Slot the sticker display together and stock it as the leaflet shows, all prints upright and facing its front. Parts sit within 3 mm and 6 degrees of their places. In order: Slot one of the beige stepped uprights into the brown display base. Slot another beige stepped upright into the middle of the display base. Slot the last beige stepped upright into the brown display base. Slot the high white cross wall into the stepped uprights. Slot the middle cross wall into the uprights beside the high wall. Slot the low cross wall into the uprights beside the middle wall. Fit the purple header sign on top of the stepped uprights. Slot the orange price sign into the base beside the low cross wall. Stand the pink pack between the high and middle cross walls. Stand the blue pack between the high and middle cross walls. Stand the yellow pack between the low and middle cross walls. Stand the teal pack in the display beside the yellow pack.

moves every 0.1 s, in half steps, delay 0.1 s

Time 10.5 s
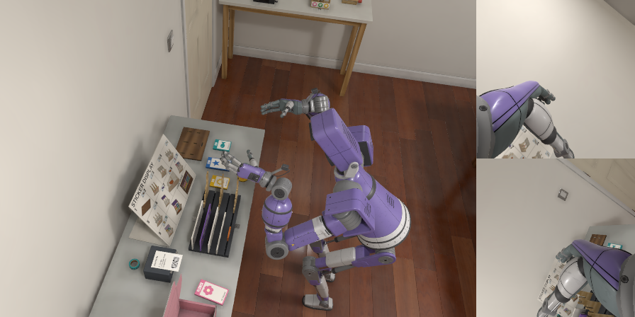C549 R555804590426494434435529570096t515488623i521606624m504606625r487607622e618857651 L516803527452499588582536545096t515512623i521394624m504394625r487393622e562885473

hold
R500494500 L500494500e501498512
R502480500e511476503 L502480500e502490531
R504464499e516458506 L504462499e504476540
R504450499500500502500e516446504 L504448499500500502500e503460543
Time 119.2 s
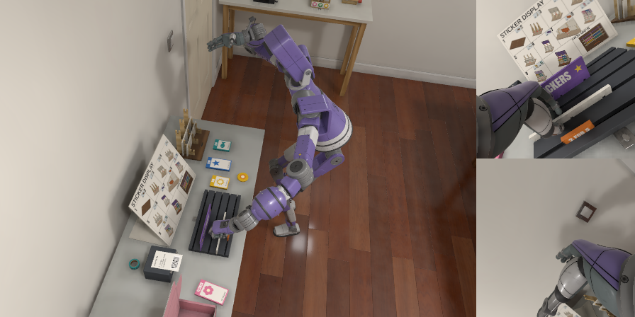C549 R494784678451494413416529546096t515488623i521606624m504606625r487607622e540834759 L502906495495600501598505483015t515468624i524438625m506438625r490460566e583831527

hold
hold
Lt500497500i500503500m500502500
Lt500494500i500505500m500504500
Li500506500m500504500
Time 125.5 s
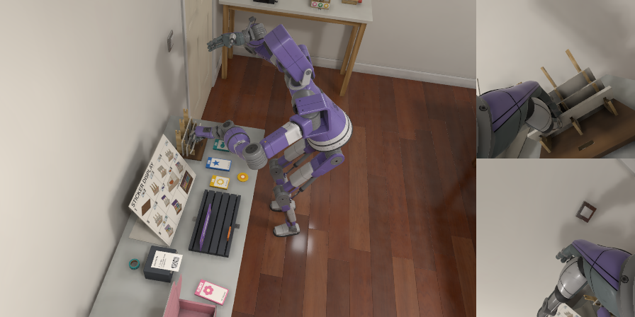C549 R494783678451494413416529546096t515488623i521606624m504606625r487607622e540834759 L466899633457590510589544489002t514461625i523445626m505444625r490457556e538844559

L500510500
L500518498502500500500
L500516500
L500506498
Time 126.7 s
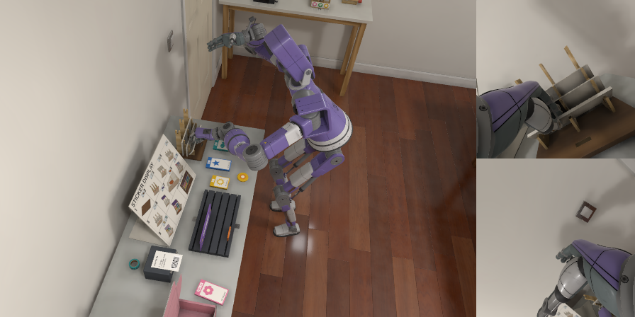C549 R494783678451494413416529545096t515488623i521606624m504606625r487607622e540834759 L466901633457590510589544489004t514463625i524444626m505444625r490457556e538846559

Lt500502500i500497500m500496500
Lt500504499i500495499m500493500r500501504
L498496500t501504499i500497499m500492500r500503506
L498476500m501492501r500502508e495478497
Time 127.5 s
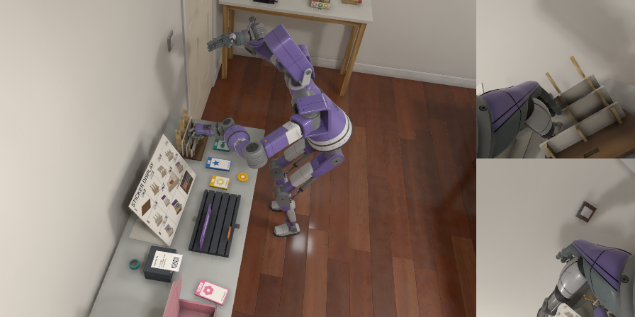C549 R494783678451494413416529545096t515488623i521606624m504606625r487607622e540834759 L466893633457590510589544489017t515468624i523439625m506433625r490460565e538841558

Lm500506500r500500501
L500498500
hold
hold
L504496468497500497500t500504500i501496500m500496500e511482479
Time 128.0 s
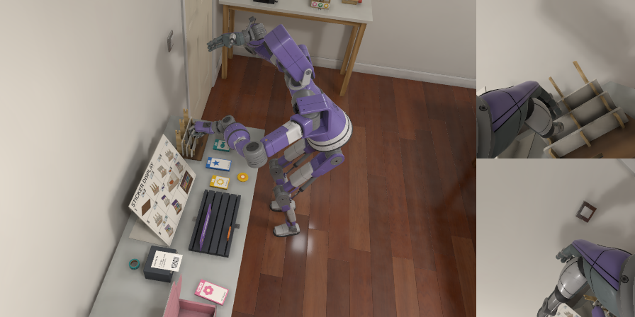C549 R494783678451494413416529545096t515488623i521606624m504606625r487607622e540834759 L466890633457590510589544489014t515468624i523439625m506439625r490460566e538839557

L510494434492500494500e528470456
L514490408490500492500m500496500e543466442
L514490401488500493500i500499500e551468440
L513492396487498491500e554468443
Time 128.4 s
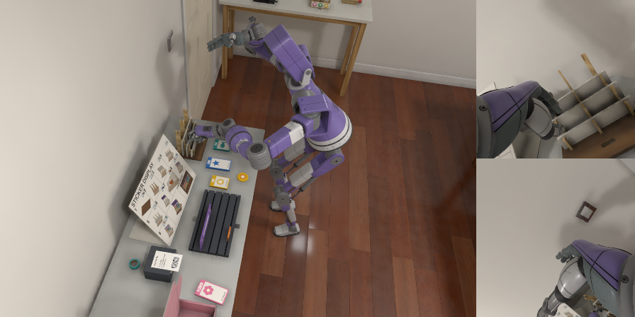C549 R494783678451494413416529545096t515488623i521606624m504606625r487607622e540834759 L468889622460592506591540487021t515471624i524435625m506435625r490460566e543834550

L513490396487498491500e557468446
L515490395487498491500e556466453
L515490395487500491500e559468456
L515490395489500490500e562474460
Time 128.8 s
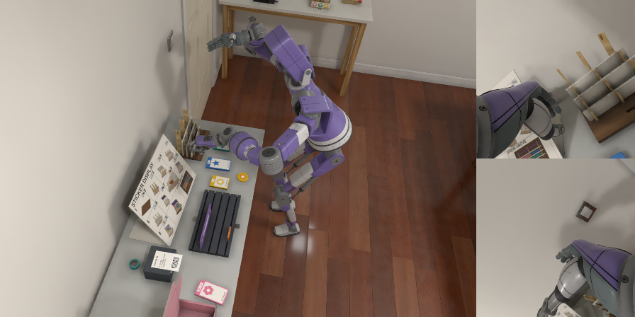C549 R494784678451494413416529545096t515488623i521606624m504606625r487607622e540834759 L471887600466594498593533485022t515471624i524435625m507434625r490460566e555827539

L513490396489498490500e558480467
L513492398487498491500e553480472
L513490398487498491500e550482477
L515490397487500491500e550486479
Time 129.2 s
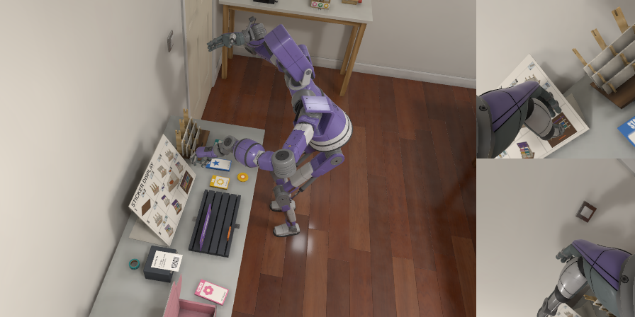C549 R494783678451494413416529545096t515488623i521606624m504606625r487607622e540834759 L475885577472596490595526483022t515471624i524435625m507434625r490460566e567822532

L515490395488500493500e549488481
L515492395487498491500
L513490396487498491500
L513492396487500491500
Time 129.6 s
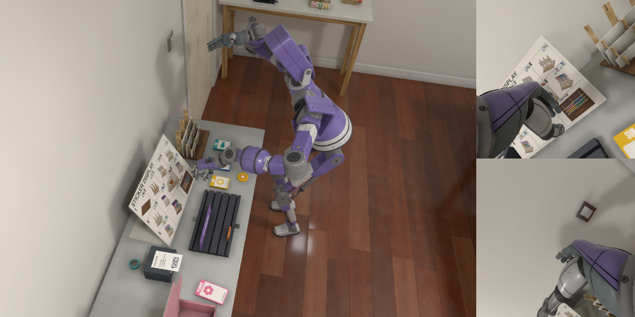C549 R494783678451494413416529545096t515488623i521606624m504606625r487607622e540834759 L478883556478596482597518482022t515471624i524435625m507434625r490460566e577820528

L513494398487500491500
L515500397487498491500
L515504395487498491500
L513512396487500491500
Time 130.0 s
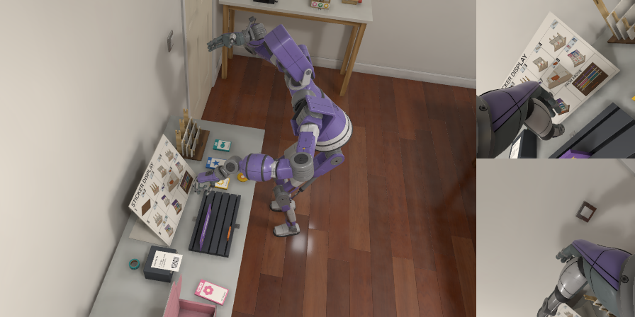C549 R494783678451494413416529545096t515488623i521606624m504606625r487607622e540834759 L482882534485595473598510481022t515471624i524435625m507434625r490460566e584820526

L513516404488500493500
L512518417488500495500
L509516436491500496500
L503510464495500497500
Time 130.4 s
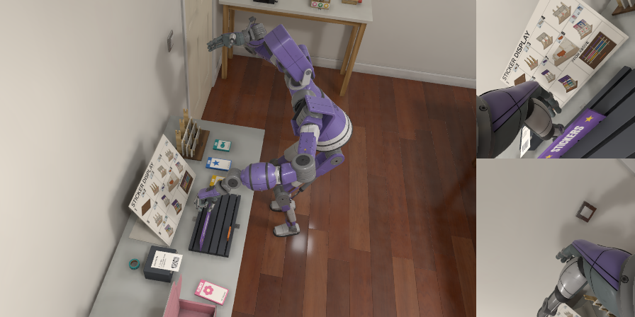C549 R494783678451494413416529545096t515488623i521606624m504606625r487607622e540834759 L485885513490593466598503481022t515471624i524435625m507434625r490460566e585822526

L500504485
hold
hold
L506520490499498502500
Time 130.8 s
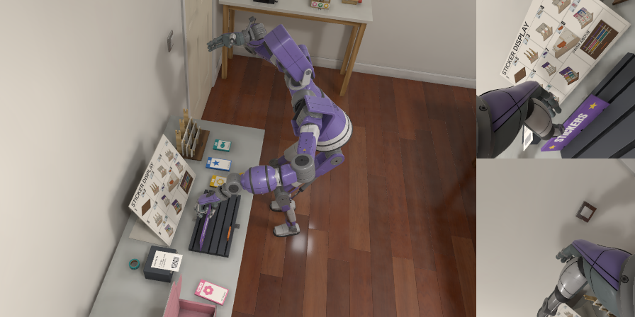C549 R494783678451494413416529546096t515488623i521606624m504606625r487607622e540834759 L486886508491593464598502481022t515471624i524435625m507434625r490460566e585822526

L510538481500498506500
L507548478
L498542482t500497500i500503500m500503500
L495528489i500501500m500501500
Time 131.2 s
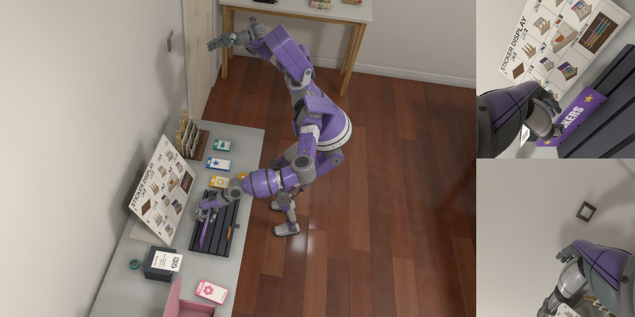C549 R494783678451494413416529545096t515488623i521606624m504606625r487607622e540834759 L487892505489593464598504482022t515471624i524435625m507434625r490460566e585824526

L499512494t500493498i499503499m500503499r500500498
Lt500499500i500501500m500501500r499500500
L500500500t500497499i500502499m500503499r500500499
Lt500502501i500500501m500501500r500500501
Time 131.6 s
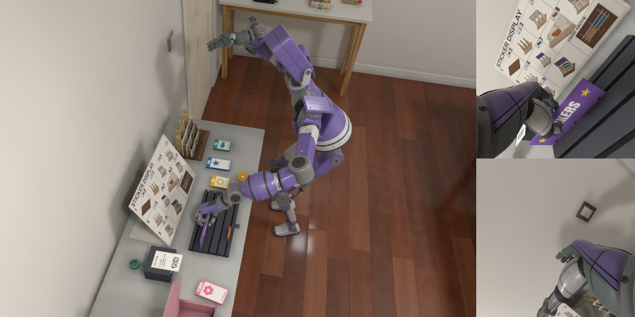C549 R494783678451494413416529545096t515488623i521606624m504606625r487607622e540834759 L487896504489592464598504482014t515466623i523438625m506437625r490460565e583825526

Lt500498500i500504500m500504500
Lt500498501m500504501
Lt500497501i500505500
Lt500496500i500504500m500505500
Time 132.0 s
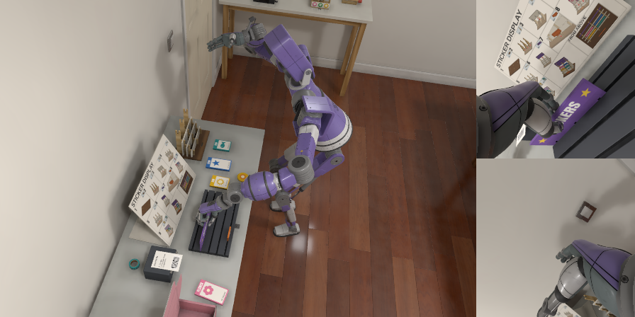C549 R494783678451494413416529545096t515488623i521606624m504606625r487607622e540834759 L486896504489592464598504482010t515466624i524441625m506441625r490460566e583825527

Lt500495500i500505500m500506500
Lt500495500i500505500m500506500
Lt500498499i500501499m500501499
Lt500494497i499502498m499503497r500500499
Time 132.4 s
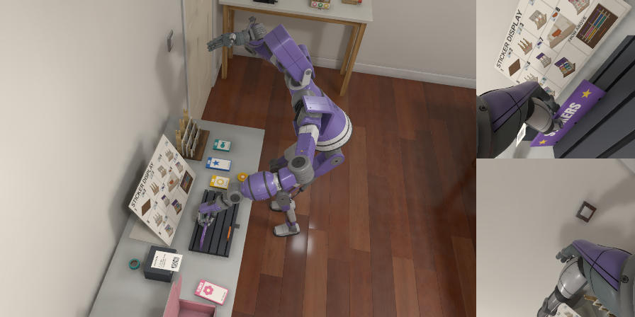C549 R494783678451494413416529546096t515488623i521606624m504606625r487607622e540834759 L486896504489592464598505482003t515463625i524445626m507445626r490460566e583825527

Lt501489496i499504498m499505497r500500497
Lt501489496i499506498m499506497
Lr500500497
Lr500500497
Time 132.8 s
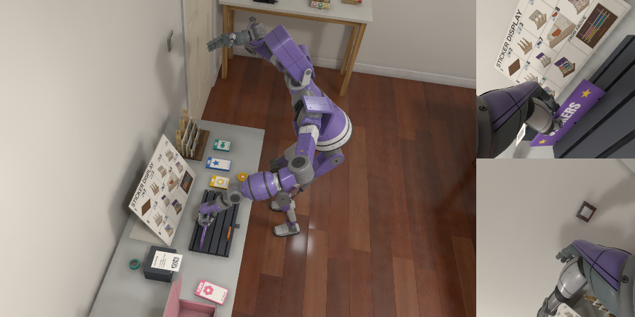C549 R494783678451494413416529546096t515488623i521606624m504606625r487607622e540834759 L486896504489592464598504482002t515461624i524445625m506445625r490460563e583825527

hold
Li498505498r500500497
L500496500
L500476502r500499497
L500454508
L492450533
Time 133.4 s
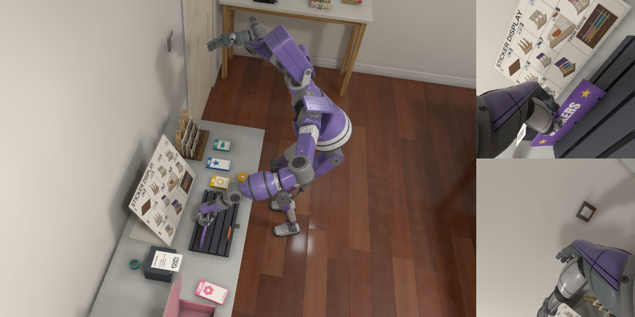C549 R494784678451494413416529546096t515488623i521606624m504606625r487607622e540834759 L486894504489592464598504482002t515462624i523445625m506445625r490459559e584824526

L485456562r500499498e498482499
L476460584
L475460595
L476464599
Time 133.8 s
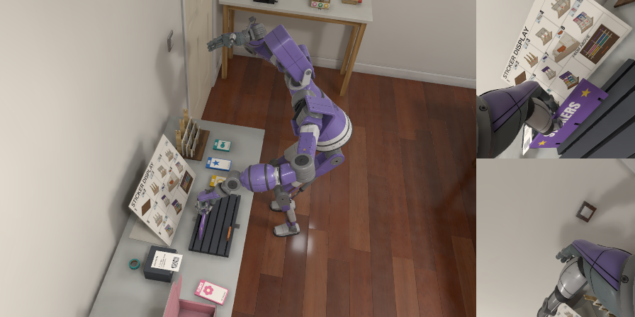C549 R494783678451494413416529546096t515488623i521606624m504606625r487607622e540834759 L483885515489592463598505482002t515462624i523445625m506445625r490458556e584821526

L474462600
L474462601
L474462600e455474520
L475462597
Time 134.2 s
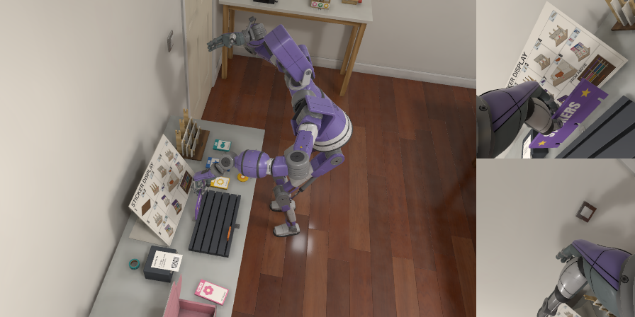C549 R494783678451494413416529546096t515488623i521606624m504606625r487607622e540834759 L478877536489592463598505482002t515462624i523445625m506445625r490458556e577819528

L474460600
L475464597
L474462600500500500500e439470536
L475464597e442466539
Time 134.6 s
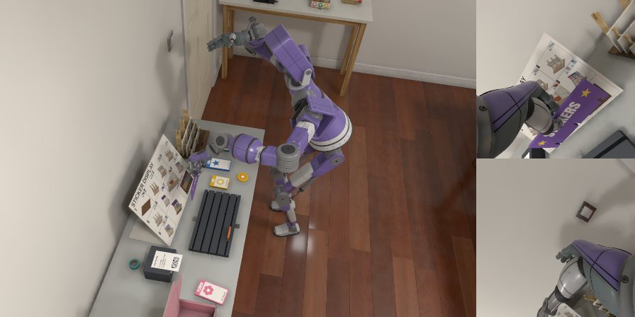C549 R494783678451494413416529546096t515488623i521606624m504606625r487607622e540834759 L472869556489592464598505482002t515462624i523445625m506445625r490458556e566813533

L476462599
L476462599
L475462597
L473462598e442470562
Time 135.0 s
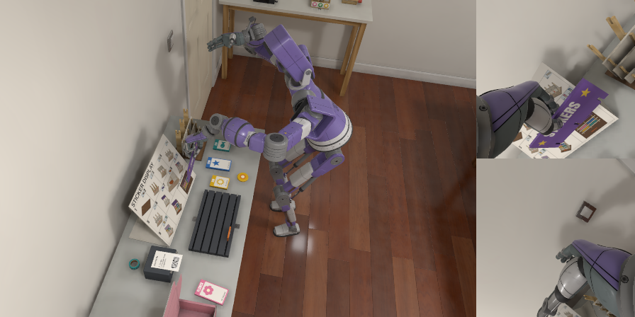C549 R494783678451494413416529546096t515488623i521606624m504606625r487607622e540834759 L467861576489592463598504482002t515461624i523445625m506445625r490458556e554807542

L474462600e443470568
L474460600e450468571
L475464597
L476466599
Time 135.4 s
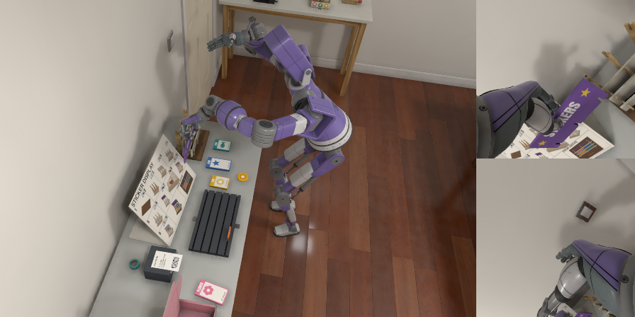C549 R494783678451494413416529546096t515488623i521606624m504606625r487607622e540834759 L461853597489592463598504482002t515461624i523445625m506445625r490458556e542801555

L474472601500500502500
L473480604e459486591
L472490602
L474500601
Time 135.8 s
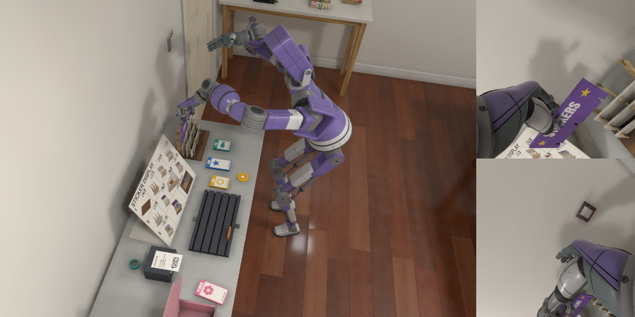C549 R494783678451494413416529546096t515488623i521606624m504606625r487607622e540834759 L455848618489592464598505482002t515461624i523445625m506445625r490458556e533798573

L476512599500500500500t500490497r500499500
L478516586
L484516566
L491510537e494504541
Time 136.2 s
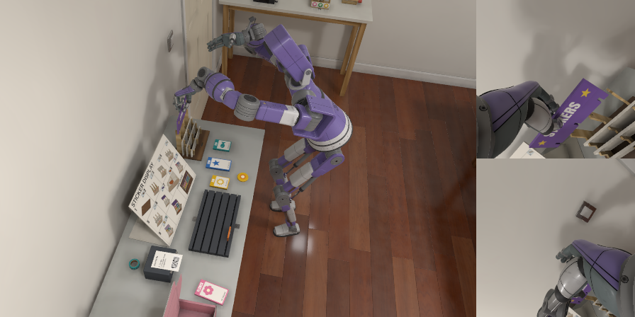C549 R494784678451494413416529546096t515488623i521606624m504606625r487607622e540834759 L450849638490592463598504483002t515462624i523445625m506445625r490457556e526800592

L495502514500500502500
hold
L500500500
hold
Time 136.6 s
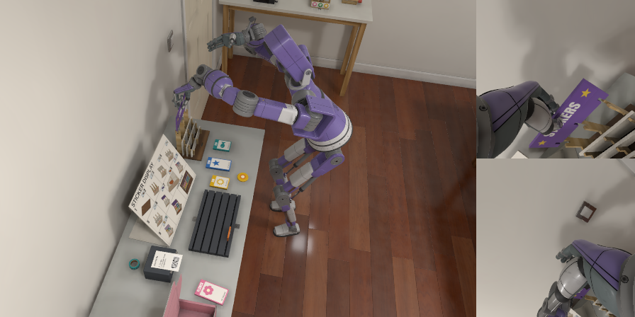C549 R494783678451494413416529546096t515488623i521606624m504606625r487607622e540834759 L448850643489592463598505483002t515462624i523445625m506445625r490457556e525801597

hold
L500514498501502498500
L499528496502504493500
L500532498
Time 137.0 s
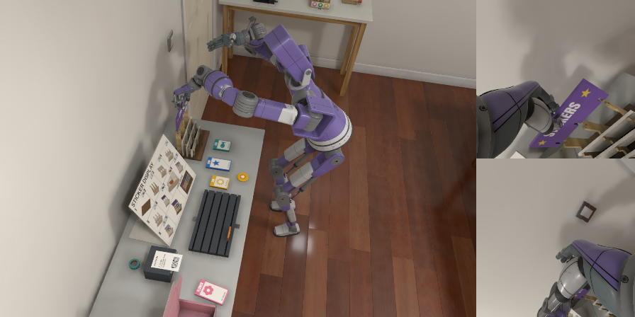C549 R494783678451494413416529545096t515488623i521606624m504606625r487607622e540834759 L448852643490593464598504482002t515462624i523445625m506445625r490457556e525801597

L500526500
L500518500
hold
L500502500
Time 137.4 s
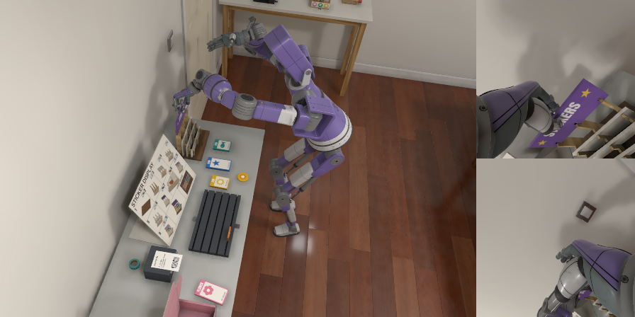C549 R494783678451494413416529546096t515488623i521606624m504606625r487607622e540834759 L448857643491593465598502481002t515462624i523445625m506445625r490457556e524805596

L500502500
hold
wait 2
L500502500
L500504502
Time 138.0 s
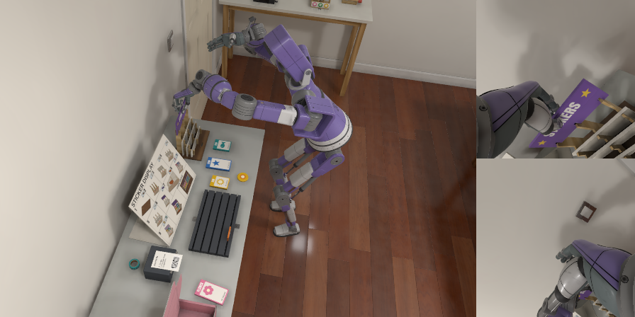C549 R494783678451494413416529545096t515488623i521606624m504606625r487607622e540834759 L448857643491593465598502481002t515462624i523445625m506445625r490457556e524805596

L502512501500502500500
L502518501
L500526500
L498526499
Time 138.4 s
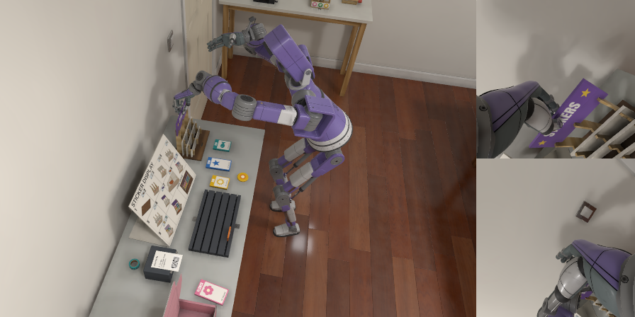C549 R494783678451494413416529545096t515488623i521606624m504606625r487607622e540834759 L449860643491593465598502480002t515462624i523445625m506445625r490457556e524806596

L500518500
L500508500
L500504500
hold
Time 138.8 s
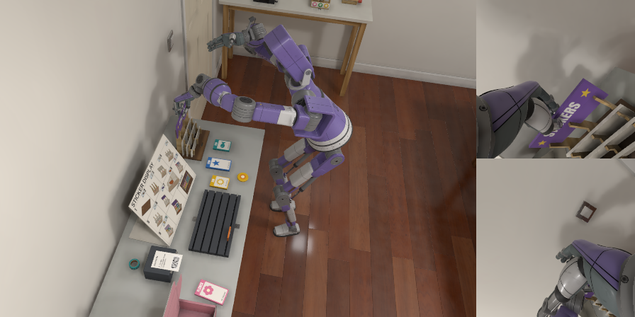C549 R494783678451494413416529546096t515488623i521606624m504606625r487607622e540834759 L448863643490593465598502480002t515462624i523445625m506445625r490457556e524808596

hold
Lt500495498i500503499m500503499
L500500500t501500500i500500501m500500501
Lt500501500i500499500m500499500
Lt500501500i500498500m500498500
Lt500502500i500498499m500498499
L500496500t500503500i500497500m500497500
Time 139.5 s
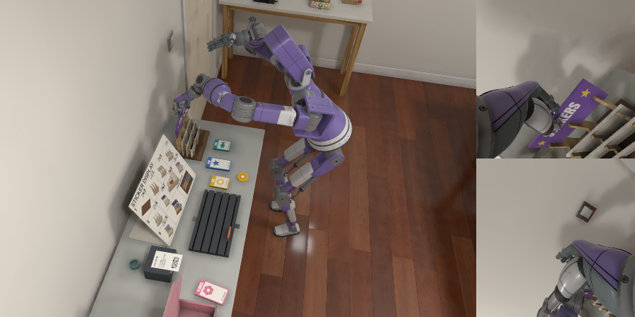C549 R494784678451494413416529546096t515488623i521606624m504606625r487607622e540834759 L448863643491593465598502480005t514463624i523443625m506444626r490457556e524808596

L504480507t500507500i500494500m500493500r500501504
L506462515r500501505e506476509
L507456519i500496500r500501505e506472515
L504460516r500501505
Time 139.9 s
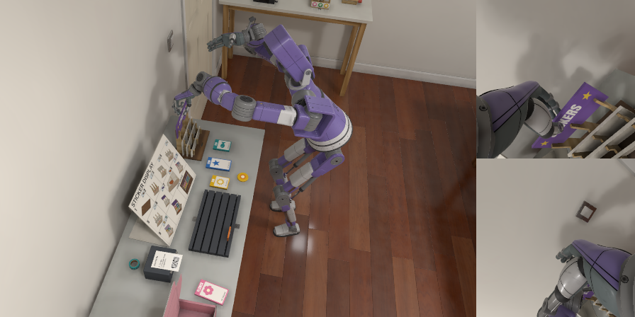C549 R494783678451494413416529545096t515488623i521606624m504606625r487607622e540834759 L449860644491593465598502480017t514469624i523438625m506437625r490458559e524806597

L502476510r500501505
Lt501500500r500501504
L500498500
hold
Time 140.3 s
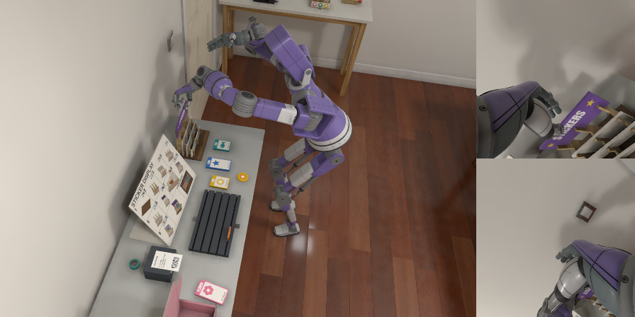C549 R494783678451494413416529545096t515488623i521606624m504606625r487607622e540834759 L450854646491593465598502480020t515471624i523436625m506436625r490459565e525803599

hold
Lt500501501i500498501
L500500500t499510502i499487503m500507494
Lt499524502i497473502m499519476
Lt500534499i496466498m500518462
Lt501531497i493472496m500509462
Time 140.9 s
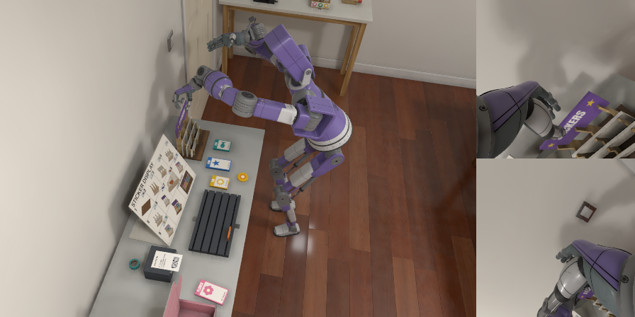C549 R494783678451494413416529546096t515488623i521606624m504606625r487607622e540834759 L450854646491593465598502480032t514481626i523422628m506446616r490460566e525803599

Lm501502474
Lm501500489
Lt500503499m500501495
hold
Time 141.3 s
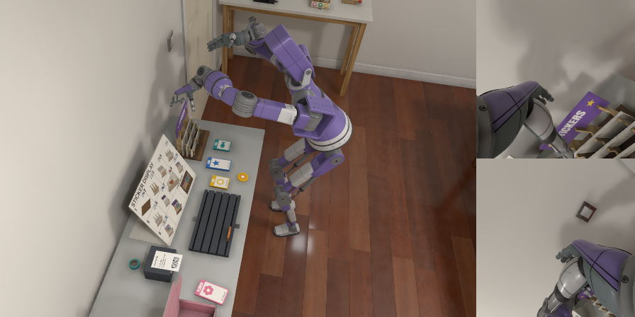C549 R494783678451494413416529545096t515488623i521606624m504606625r487607622e540834759 L450854646491593465598502480071t515511623i516395624m506456576r490460566e525803599

hold
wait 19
L512482474t500490502i499512502
L525466444t500484502i499518502
L537456416t500485501i500516501
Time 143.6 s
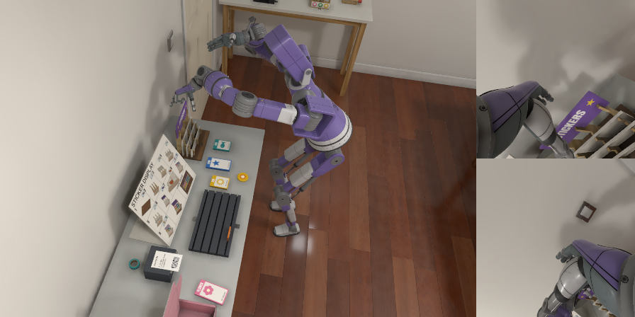C549 R494784678451494413416529545096t515488623i521606624m504606625r487607622e540834759 L450853645491593465598502480068t515510624i515397624m506457574r490460566e525802597

L542462407500498500500t500490500i500512500e533468403
L543474402498498500500t500491499i500512500e539476401
L545490400t500488500i500512500e543486402
L544508398t500489500i500512500e546498404
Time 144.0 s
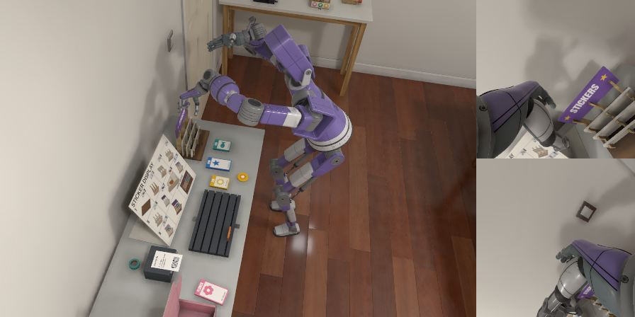C549 R494784678451494413416529545096t515488623i521606624m504606625r487607622e540834759 L459846627490593464598503480041t515493625i515418625m506457574r490460566e531796577

L543524400t500489500i500512500e549506409
L543536402498500500500t500491500i500511500
L542542407t500491500i500506500
L542546405t500497500
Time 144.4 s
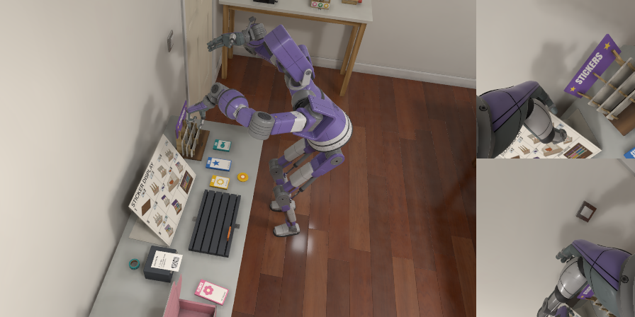C549 R494783678451494413416529545096t515488623i521606624m504606625r487607622e540834759 L468849606489593464598504480020t515480625i515432626m506457574r490460566e542797558

L540546407t500496499i500507499m500500499r500500499
L542548405498498499500t500498500i500501500m501500500r500500501e565532432
L542548405t500498500i500502500e571532437
L540546407498500500500t500494499i500504499m500500499r500500499e576532442
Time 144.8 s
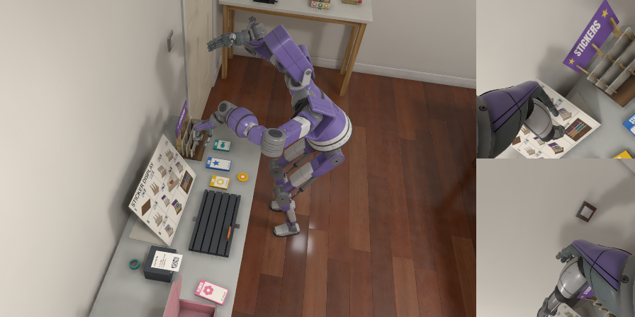C549 R494783678451494413416529545096t515488623i521606624m504606625r487607622e540834759 L477859587489592463598504481012t515474624i515438625m506457573r490460565e555805542

L541546409t500499500i500499500m500500501r500501500
L540546407t500498500r500501500
L542548407r500500501
L541546409498500500500
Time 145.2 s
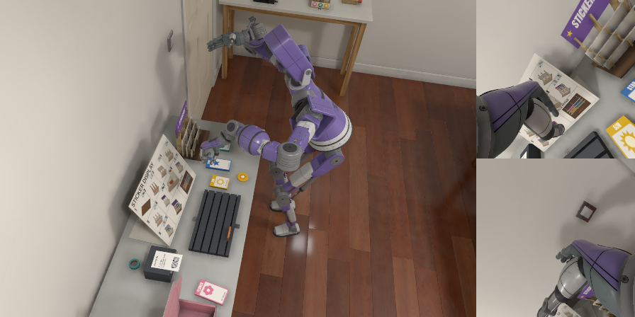C549 R494783678451494413416529545096t515488623i521606624m504606625r487607622e540834759 L486869567489592462598504481009t515471624i516437625m507457574r490460566e571813531

L541546409
L540546407498498500500
L542548405
L541546409
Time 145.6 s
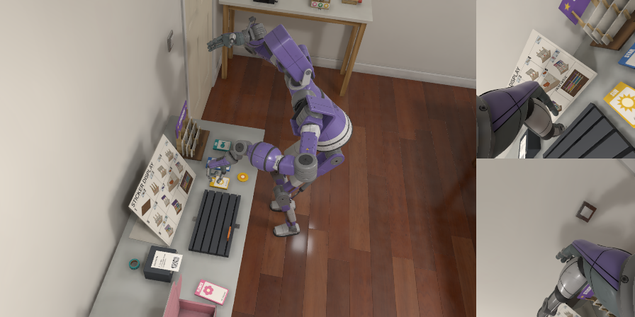C549 R494783678451494413416529545096t515488623i521606624m504606625r487607622e540834759 L495878548489591461598504481009t515471624i516436625m507457575r490460566e589821525

L542546405498500500500
L540546407
L541546409
L542546407e549516506
